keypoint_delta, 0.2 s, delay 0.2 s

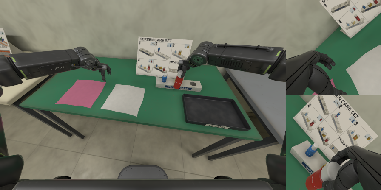R 236 361 489, 0 100 0, 0 0 100, 35, tips 13 13 104, 20 61 105, 5 62 105, -8 34 48, -18 35 43. L -230 381 491, 0 100 1, -14 1 -99, 63, tips 13 -2 105, 20 -77 105, 5 -77 105, -9 -34 56, -18 -33 50. Base. Head 0 49. Camera 534, 0 75 66, 100 0 0

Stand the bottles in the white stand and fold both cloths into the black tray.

R609485519501499514501499485t501519496i499491498m500490497r500501500l500500500 L500500500500500495501500504t500500500i500501500m500500500r500500500l500500500 B500500500
